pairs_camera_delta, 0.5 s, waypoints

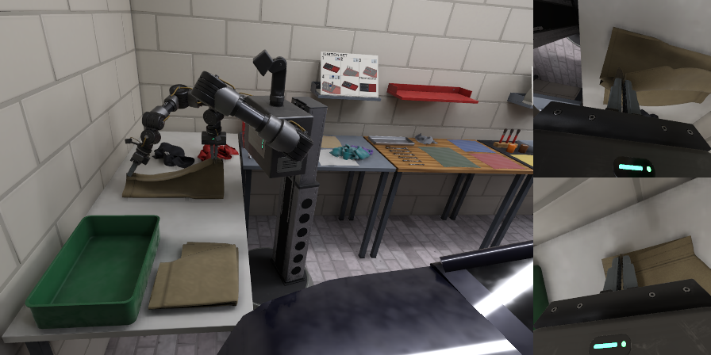R -661 -20 1513, -54 83 15, -13 -26 96, 6. L -250 -102 1487, -9 82 57, -99 -1 -14, 5. Base. Camera 1626, 7 -88 -46

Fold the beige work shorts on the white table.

R: position x=-8 y=+10 z=+65 rotation rx=-16.1 ry=-0.5 rz=-2.4 grip=+1 | L: position x=-5 y=+3 z=+43 rotation rx=+2.2 ry=+0.0 rz=+0.3 grip=+1 | base forward=+0 left=+0 turn_left=+0.0
